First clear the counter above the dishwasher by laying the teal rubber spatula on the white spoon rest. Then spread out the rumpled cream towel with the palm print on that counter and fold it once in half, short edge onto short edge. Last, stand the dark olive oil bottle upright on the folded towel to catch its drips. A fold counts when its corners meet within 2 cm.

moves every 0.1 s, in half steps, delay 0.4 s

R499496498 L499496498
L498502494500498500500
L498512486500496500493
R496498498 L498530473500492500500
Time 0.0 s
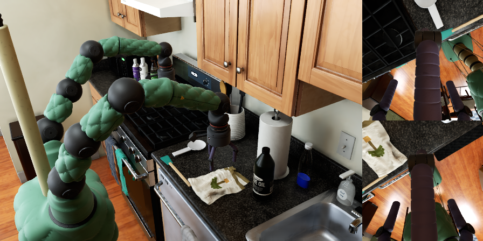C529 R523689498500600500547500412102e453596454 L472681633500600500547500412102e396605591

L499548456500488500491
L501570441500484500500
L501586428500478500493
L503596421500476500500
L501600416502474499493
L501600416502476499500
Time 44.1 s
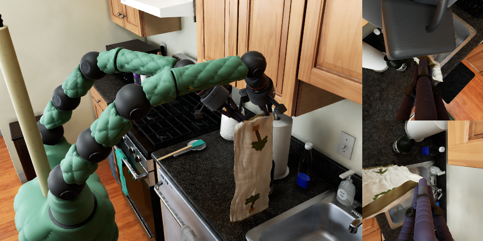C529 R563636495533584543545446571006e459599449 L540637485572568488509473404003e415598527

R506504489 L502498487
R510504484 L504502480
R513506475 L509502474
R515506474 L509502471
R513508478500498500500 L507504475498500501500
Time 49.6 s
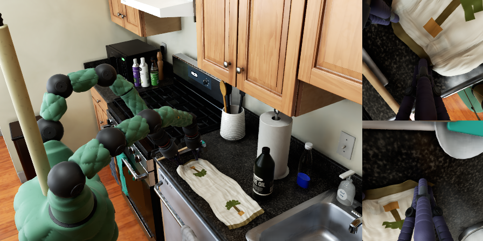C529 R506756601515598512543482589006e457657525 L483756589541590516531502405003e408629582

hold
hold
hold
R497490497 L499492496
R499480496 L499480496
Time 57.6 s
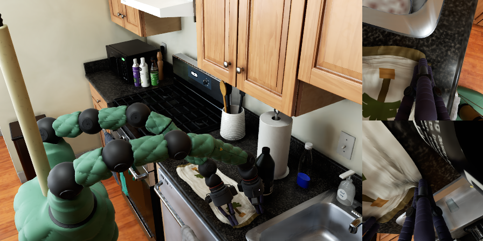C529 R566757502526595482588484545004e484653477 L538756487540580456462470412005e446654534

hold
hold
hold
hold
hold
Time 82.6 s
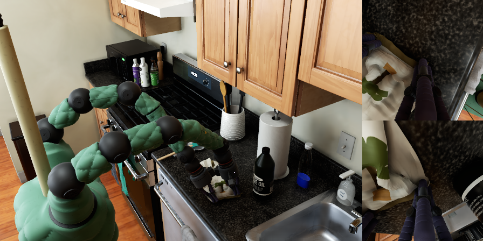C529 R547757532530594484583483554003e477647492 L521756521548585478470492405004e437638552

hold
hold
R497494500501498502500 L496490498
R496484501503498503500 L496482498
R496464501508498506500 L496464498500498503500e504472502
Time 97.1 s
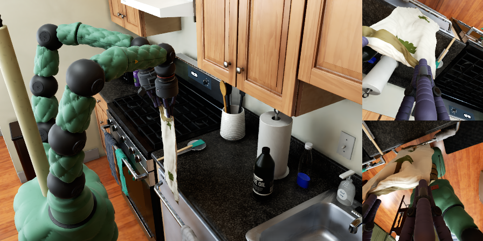C529 R479652529500600507565506424002e429581453 L466652553518598500403517518004e368580563

R585502545505504490500 L585500545503502492500
R589504547506504489500 L589502547505502490500
R592508547506502489500 L590508549505500488500
R590514549508500491500 L590516549505498488500
R589530547508500491500 L589532547505498488500
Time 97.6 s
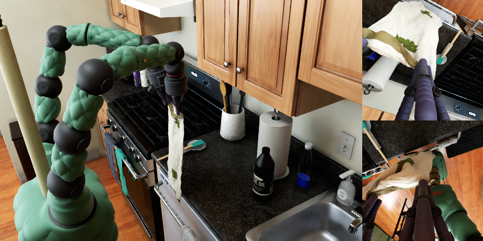C529 R489652535503600509563506423002e435584460 L477652559519598500404519519004e378582563

R586548547506500489500 L588548546505498488500
R583570544506500489500 L583568544505498488500
R581584544506500489500 L582582542505498488500
R578592541506500489500 L579592542506496489500
R578594541506500489500 L578594541506496489500
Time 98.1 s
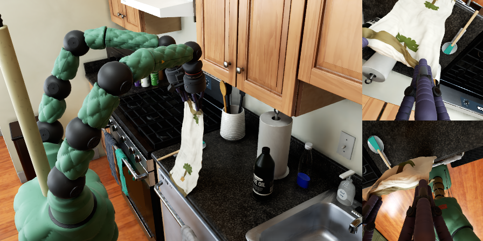C529 R509655546509599514563505422002e445591471 L496655569526597503405525520004e393588565

R578594541506500489500 L578596541505496488500
R578596541508500491500 L578594541505498488500
R577596542508500491500 L578596541505498488500
R577596542506500492500 L577594539505498488500
R571588539505500490500 L570588537504498489500
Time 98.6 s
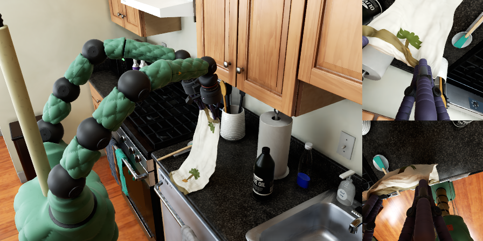C529 R527673555516597517563504422002e456602482 L514673579532594507407531518004e408599568

R563576533505500490500 L560576532505498490500
R545556524 L545556524503498492500
R529536515503500495500 L529536515
R511518506 L514516507
L504504502
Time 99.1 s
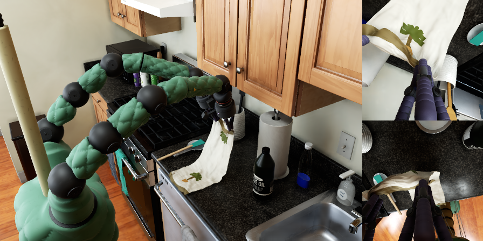C529 R544693564521595521563504423002e467620492 L531693588539591510409537518004e422615570

L500500500502500499500
R499496498
hold
hold
hold
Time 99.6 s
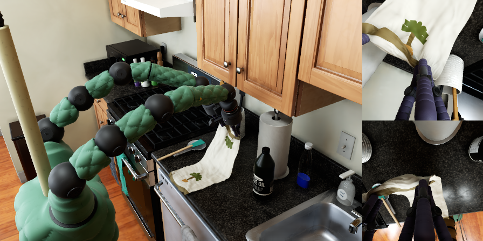C529 R551702567524594523563503423002e470629496 L538701591542590512410540518004e428624571

hold
hold
hold
R497494503502500499500 L498494501
R501490507502500496500 L501490507
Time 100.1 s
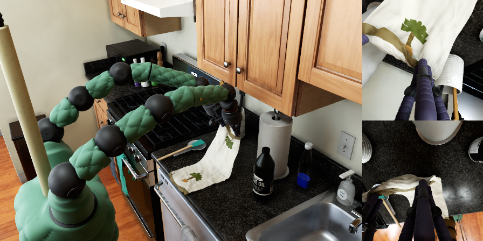C529 R551702567524594523563503423002e471629496 L538702591543590513410540518004e428624571

R505484514503500492500 L505484514
R510480521505500488500 L508480522502500499500
R511478525507502486500 L511476525502500496500
R511476525507502486500 L511476525
R509480519506500489500 L510480521
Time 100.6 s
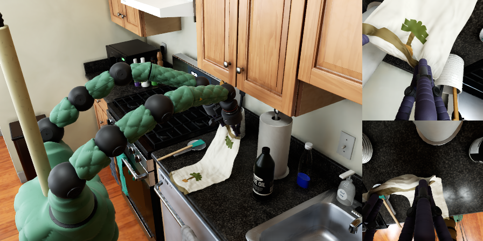C529 R551701568525594524563503423002e470629496 L539701592542590513410540518004e428624571

R506484513505500490500 L508484515502500499500
R501490507 L504490507
hold
R497494500
hold
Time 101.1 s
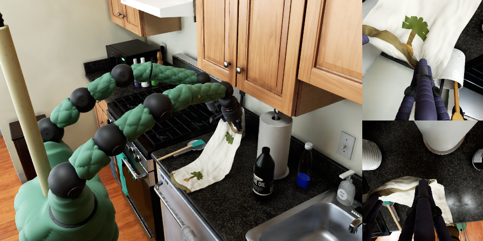C529 R554698573533591527563500422002e469628498 L541697597544589513411541518004e429627572

L496496498
hold
hold
hold
L496496498
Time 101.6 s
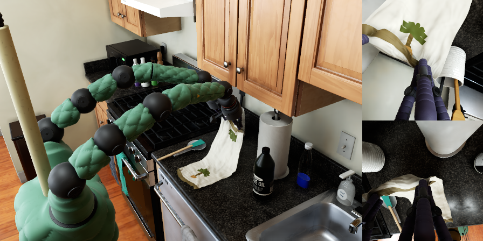C529 R555697574535589528563500422002e469628498 L542697598544589514411541518004e430628572

L494496500
hold
hold
hold
hold
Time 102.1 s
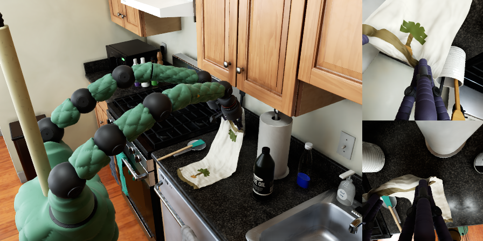C529 R555697574535589528563500422002e469628498 L542697598544589514411541518004e430628572

hold
R496496495
hold
R492502497500500503500 L492502497498500501500
R486508496498500504500 L486508493498500504500
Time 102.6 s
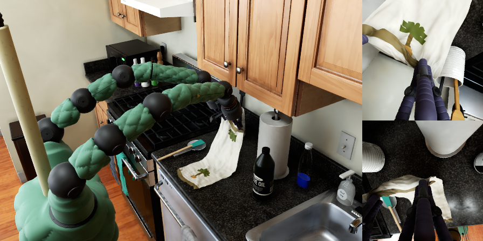C529 R555697574535589528563500422002e469628498 L542697598544589514411541518004e430627572

R474524491495500510500 L472524490496500511500
R460538487492500515500 L458540486493500517500
R443556478490500519500 L441558478492502521500
R428570472487500522500 L428570472490502522500
R419580465487498522500 L417578466490502522500
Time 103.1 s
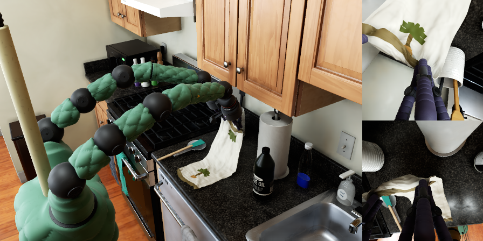C529 R554697574534590528563500422002e469628498 L541697598543589513410541518004e430627572

R413582461489498520500 L412582463490500519500
R412582460490498519500 L409584460492500518500
R411584458490500516500 L411584458490500516500
R411584458490500516500 L411584458492502515500
R411584458490500516500 L411584458492502515500
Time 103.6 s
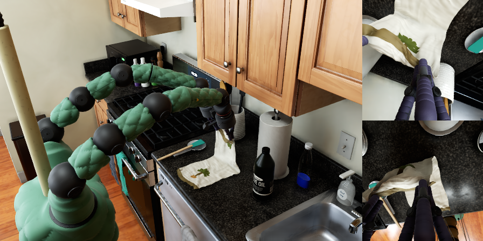C529 R543710569522595521563503423002e469627497 L530710593531595508406529517004e428626574

R411584458490500516500 L409584460493502517500
R411584458490500516500 L409582460493500517500
R414582459490500516500 L412580460493500517500
R417576463490498516500 L418578460492500515500
R424570465492498515500 L425570462493502514500
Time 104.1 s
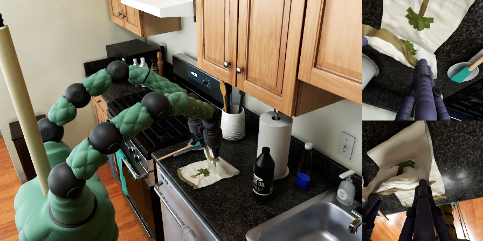C529 R525728561510599514563505423002e468626494 L511728585519598501403519516004e424624576

R433560468493500514500 L434562467494502511500
R445550474495500510500 L445548474495502510500
R456536477497500508500 L456536480497500508500
R470526484497500505500 L468526485497500505500
R480514489 L478516487498500504500
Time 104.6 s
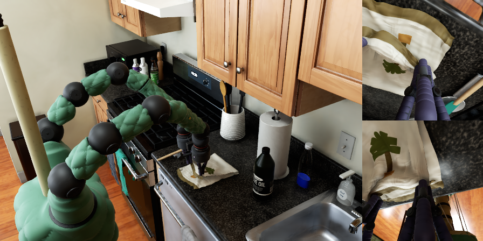C529 R507746553498600507563507423002e468629493 L494746577508600496402508515004e423626578

R486508493 L488508492
L493502495
hold
hold
hold
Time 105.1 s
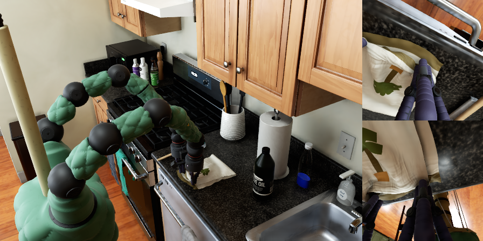C529 R499754549492600505562509422002e469631494 L485754573503600493401504515004e424629578

hold
hold
hold
R500496500 L500496500
hold
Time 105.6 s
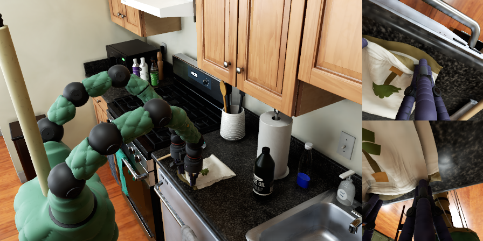C529 R498755549492600505562508422002e469631494 L484755572502600493401503515004e424629578

hold
R499498498
hold
hold
R499496498498500504500 L499496498498500504500
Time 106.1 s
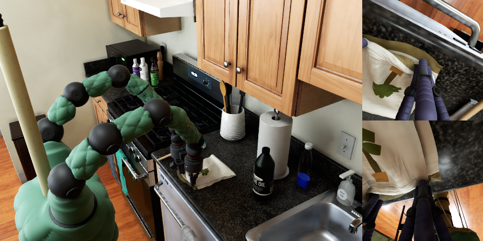C529 R498755549492600505562508422002e469632494 L485755572502600493401503515004e424629578

R499494498497498508500 L500494500497500508500
R502490499493498514500 L501492502493500514500
R504486502490500519500 L503488503489502520500
R505484503487500527500 L504484505484502527500
R505482503484500533500 L504480505479502534500
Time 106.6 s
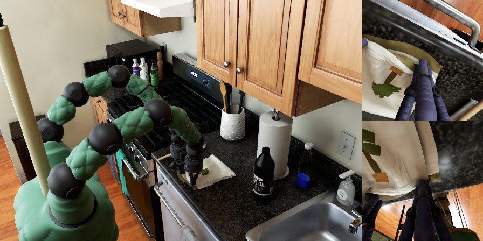C529 R498755549492600504562509422002e469632494 L485755572502600493401503515004e424629578

R505480503483498536500 L505478503478502535500
R505478503483498536500 L505478503479502537500
R504478502484498533500 L503480503479502534500
R501480502487500527500 L503482503482502529500
R500486500490500522500 L501486502487502522500
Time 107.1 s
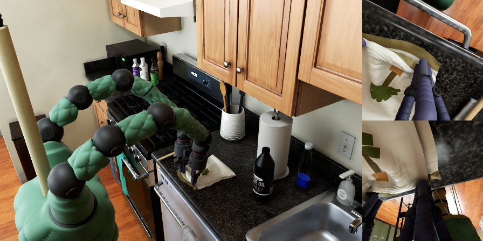C529 R499753549476597497561512422002e472638497 L486753573486598484402489516004e428635579

R499490498493500514500 L500488500492502515500
R499494498497500508500
R497494497 L496494498498500504500
R497496497498500501500
hold
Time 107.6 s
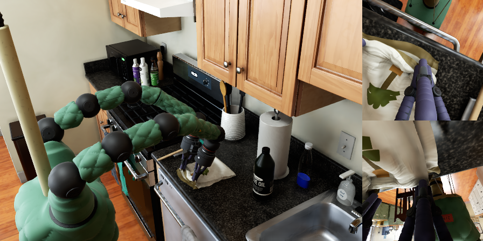C529 R501749550455588487558517421002e474651503 L487749574464589471407469521004e435649578

hold
hold
R500500500 L500502500
R501504502 L501506502
R507512505 L505512503
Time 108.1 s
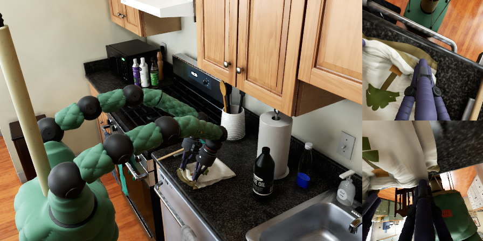C529 R501749550452586485558518420002e475654504 L487749574461587470408466522003e436652578

R512518505 L510516505
R518520508 L514520507
R519518510 L515522508
R515516508 L512518508
R510512505 L508512506
